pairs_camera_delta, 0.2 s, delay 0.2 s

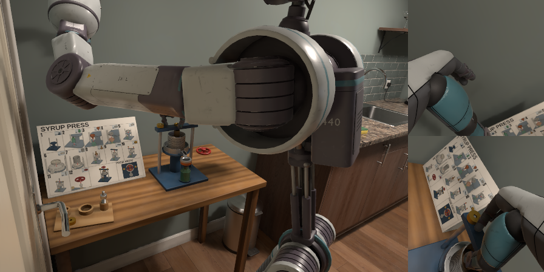R -145 -58 1259, -9 92 38, -97 -16 17, 29, tips 21 23 153, 22 90 155, 9 54 93. L -472 -376 1069, -8 93 36, 56 35 -75, 119, tips 21 14 152, 30 -130 154, 6 -130 154. Base. Camera 705, 8 -93 -37

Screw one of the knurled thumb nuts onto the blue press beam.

R: position x=-2 y=+2 z=-3 rotation rx=-0.3 ry=-0.5 rz=-0.6 grip=+4 thumb thumb_x=+0 thumb_y=+0 thumb_z=+0 index index_x=-1 index_y=+9 index_z=+0 middle middle_x=+0 middle_y=+0 middle_z=+0 | L: position x=-1 y=+0 z=+1 thumb thumb_x=+0 thumb_y=+0 thumb_z=+0 | base forward=+0 left=+0 turn_left=+0.0
